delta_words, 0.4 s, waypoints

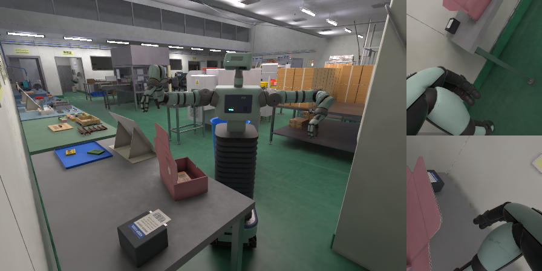R -259 180 997, 11 99 -9, -45 -3 -89, 81, tips 13 -10 103, 18 86 105, 4 89 105. L 608 348 1047, 10 98 -14, 82 0 57, 34, tips 13 -16 104, 18 -63 105, 3 -62 105. Base. Camera 545, 0 31 95, 100 1 0

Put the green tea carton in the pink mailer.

R left 1t500499500i500502499m500501500 L left 1 tipaway 0i500501500m500500500 B451399515
